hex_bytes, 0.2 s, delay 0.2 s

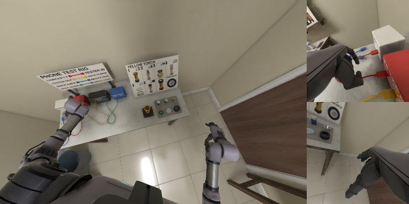R 376 744 61, 0 100 0, 30 0 96, 96, tips 15 -12 123, 26 105 124, 5 106 125, -16 106 122, -40 102 103. L -637 812 210, -10 98 17, 85 0 52, 11, tips 15 -28 108, 22 -65 110, 5 -43 74, -11 -40 66, -27 -38 59. Base. Head 17 69. Camera 876, 0 93 36, 100 0 0

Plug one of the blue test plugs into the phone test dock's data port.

80080080080080080000080080080080080080080080080080080080080080080089F5CF82880D8077FAE36800800800800800800800800800800800800800800800800800800800800
